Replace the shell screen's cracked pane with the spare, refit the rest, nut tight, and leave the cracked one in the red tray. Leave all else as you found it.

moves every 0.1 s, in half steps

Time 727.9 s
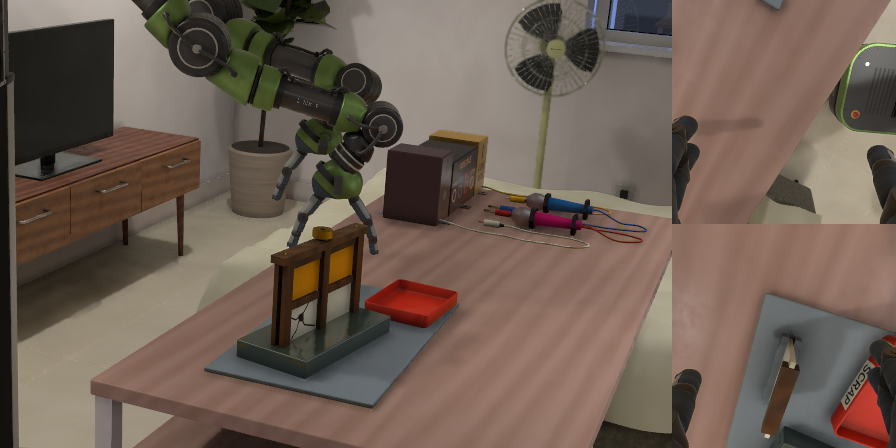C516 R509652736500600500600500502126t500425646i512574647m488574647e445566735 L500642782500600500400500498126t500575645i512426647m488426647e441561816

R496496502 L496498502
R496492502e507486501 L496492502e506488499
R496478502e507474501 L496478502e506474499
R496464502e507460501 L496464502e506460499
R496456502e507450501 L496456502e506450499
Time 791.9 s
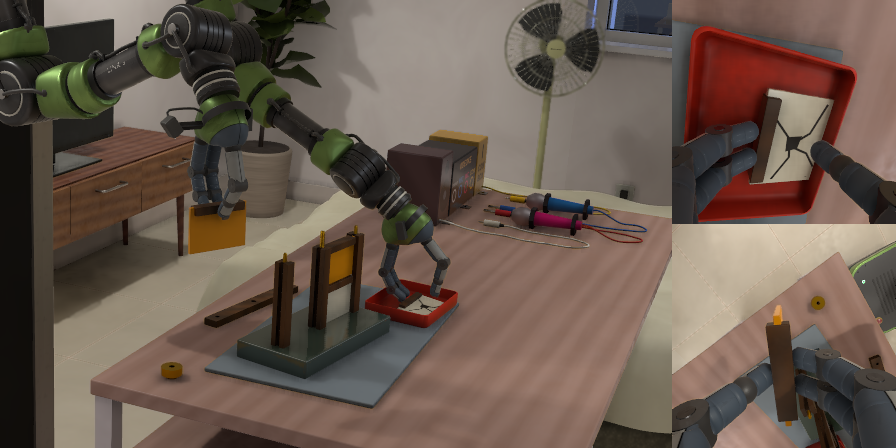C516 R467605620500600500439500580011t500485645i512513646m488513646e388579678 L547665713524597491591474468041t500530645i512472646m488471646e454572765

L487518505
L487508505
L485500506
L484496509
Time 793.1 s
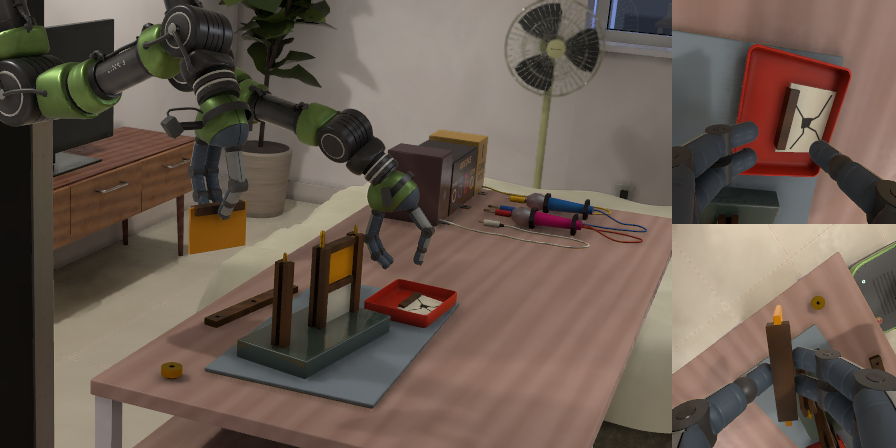C516 R467605620500600500439500579011t500485645i512513646m488513646e388579678 L537649717520598493592479468038t500527645i512473646m488472646e441579773

L376476544509504525500t500497499i500502500m500502500
L370488546510504526500t500494498i500505499m500505499
L380494543509504525500t500499500i500501500m500501500
R498498501 L394498540507504521500t500496500i500503500m500503500
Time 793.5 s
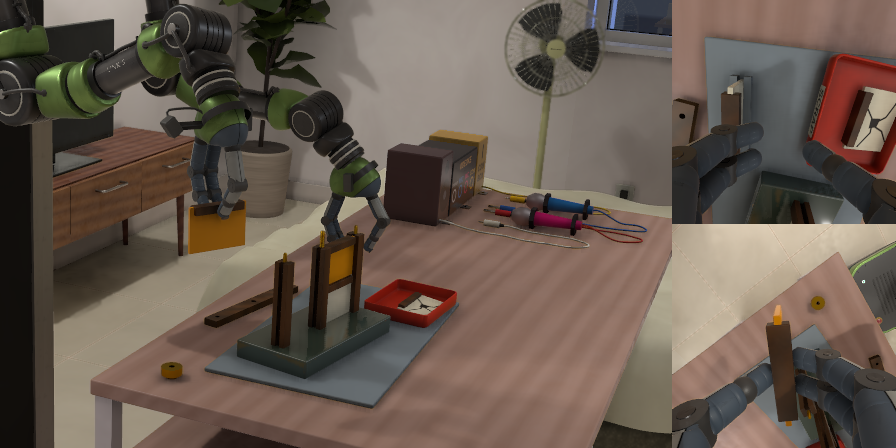C516 R467605620500600500439500579011t500485645i512513646m488514646e388579678 L517647724507600498593493465031t500524644i512476646m488476646e428584781

L421498530504502516500t500501502i500501501m500501501
L445498521504502511500t500498500i500502500m500502500
L470498512t500501500i500501500m500501500
Lt500501500
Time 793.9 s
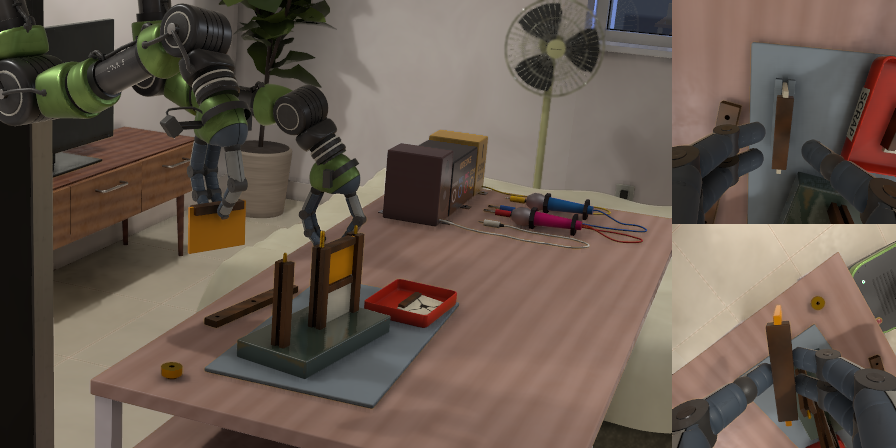C516 R467605620500600500439500580011t500485645i512513646m488514646e388579678 L508647727501600500593499464029t500523645i512477646m488477646e422585786

hold
hold
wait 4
L497500499
hold
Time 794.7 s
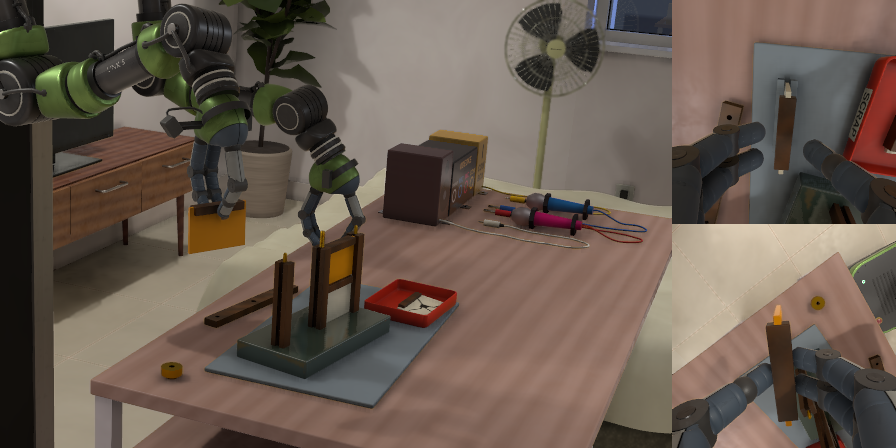C516 R467605620500600500439500579011t500485645i512513646m488514646e388579678 L508647727500600500593500464030t500524645i512477646m488477646e422585786

hold
L498498501
hold
L499500503
L499508503
L499518503
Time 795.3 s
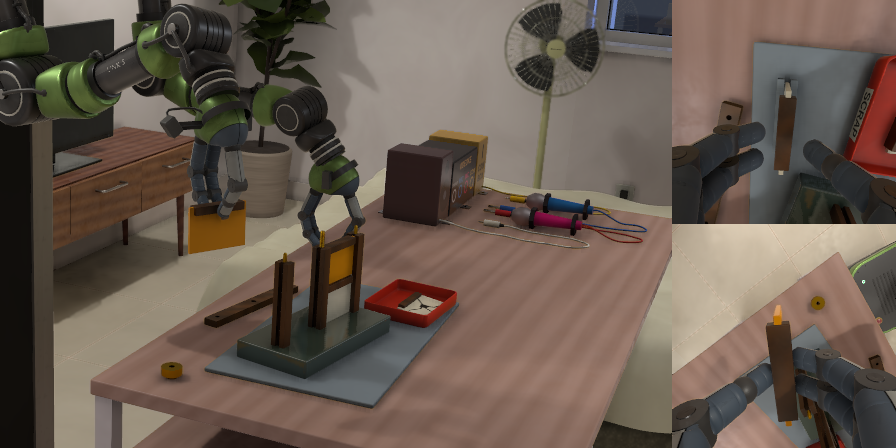C516 R467605620500600500439500580011t500485645i512513646m488514646e388579678 L508648727500600500593500464030t500524645i512477646m488477646e422585786

L498532501
L499542503
L499544503
L499536503t500496500i500504500m500504500
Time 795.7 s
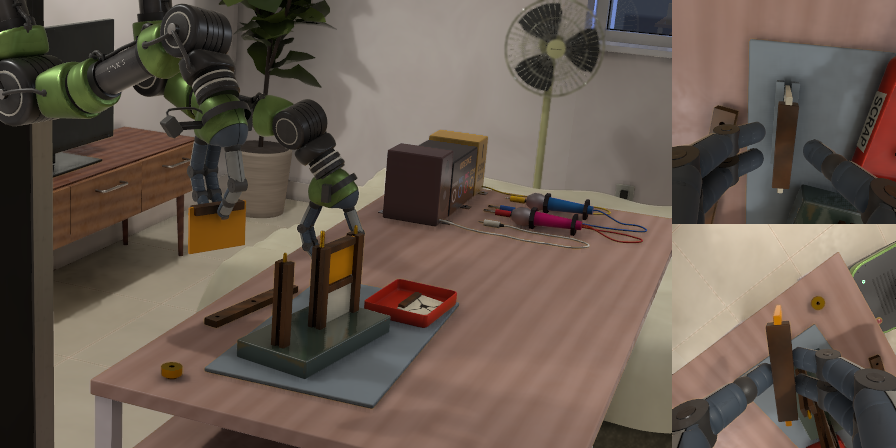C516 R467605620500600500439500580011t500485645i512513646m488514646e388579678 L508654727500600500593500464029t500524645i512477646m488477646e422585785

L498524501t500489500i500511500m500511500
L498514501t500497499i500502500m500502500
Lt500498500i500502500m500502500
Lt500496500i500505500m500505500
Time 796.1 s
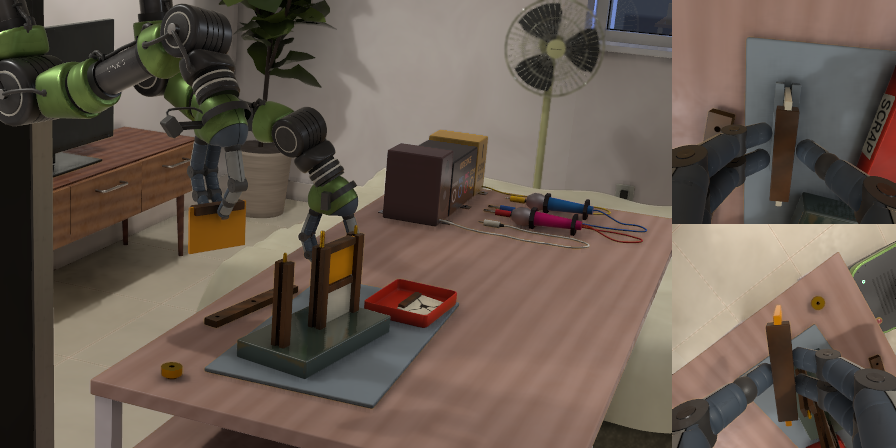C516 R467605620500600500439500579011t500485645i512513646m488514646e388579678 L508657727500600500593500464019t500518645i512482646m488482646e423585785

Lt500496500i500505500m500505500
Lt500495500i500505500m500505500
Lt500497499i500502499m500502499
Lt500492497i500505498m500505498
